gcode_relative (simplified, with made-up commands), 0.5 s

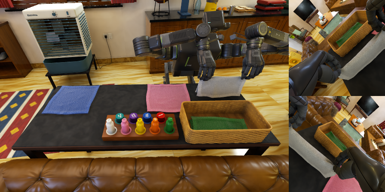R 507 -60 143, 0 0 -100, 99 17 0, 0, tips 15 44 122, 21 60 126, 4 59 125, -13 54 122, -28 56 109. L 507 140 144, 0 0 -100, -98 17 0, 0, tips 17 -44 122, 24 -58 125, 5 -56 123, -13 -53 122, -28 -55 110. Base. Camera 1173 -376 572, -77 -1 -64, 1 100 -2

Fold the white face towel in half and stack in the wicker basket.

T1 G91 G1 X10.4 Y-4.2 Z21.8 A0.0 B0.0 C0.0 S0.2
T2 G91 G1 X10.4 Y-4.3 Z22.4 A0.0 B0.0 C0.0 S0.1
